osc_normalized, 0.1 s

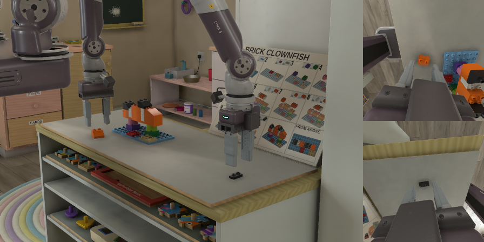R 412 -457 60, 0 0 -100, -100 -10 0, 46. L 333 67 60, 0 0 -100, 97 -23 0, 46. Base. Camera -455 -1345 472, 60 76 -25, 79 -62 -1

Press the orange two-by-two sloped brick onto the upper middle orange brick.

[0.000, 0.000, 0.000, 0.000, 0.000, 0.000, 0.03, 0.003, -0.001, -0.035, 0.000, 0.000, 0.000, 0.03, 0.000, 0.000, 0.000]
